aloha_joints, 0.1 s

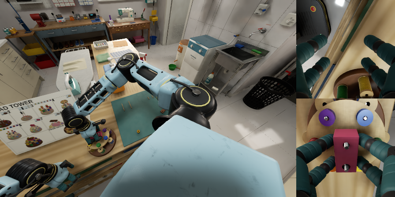R joints 87 27 -111 96 84 -68 -74, 448 -84 111, -1 0 -100, -82 58 0, 24, tips 18 -19 130, 19 21 131, -19 21 130, -19 -20 130. L joints 94 26 -128 100 -93 54 66, 424 108 77, -1 0 -100, 99 -14 0, 48, tips 19 32 131, 19 -32 131, -19 -32 131, -19 32 131. Torso joints 889. Base. Head -60 50. Camera 94 -66 684, 32 -55 -77, -86 -51 0
[1.642, 0.454, -2.229, 1.751, -1.619, 0.943, 1.145, 0.43, 0.019, 0.032, 0.131, 0.019, -0.032, 0.131, -0.019, -0.032, 0.131, -0.019, 0.032, 0.131, 1.512, 0.473, -1.946, 1.672, 1.472, -1.183, -1.295, 0.21, 0.018, -0.019, 0.130, 0.019, 0.021, 0.131, -0.019, 0.021, 0.130, -0.019, -0.020, 0.130, 0.889, 0.000, 0.000, 0.000, -1.041, 0.881]

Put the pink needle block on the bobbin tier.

[1.642, 0.454, -2.229, 1.751, -1.620, 0.943, 1.145, 0.43, 0.019, 0.032, 0.131, 0.019, -0.032, 0.131, -0.019, -0.032, 0.131, -0.019, 0.032, 0.131, 1.505, 0.463, -1.967, 1.660, 1.465, -1.157, -1.293, 0.08, 0.018, -0.005, 0.125, 0.019, -0.004, 0.120, -0.019, -0.003, 0.120, -0.019, 0.004, 0.120, 0.889, 0.000, 0.000, 0.000, -1.040, 0.881]
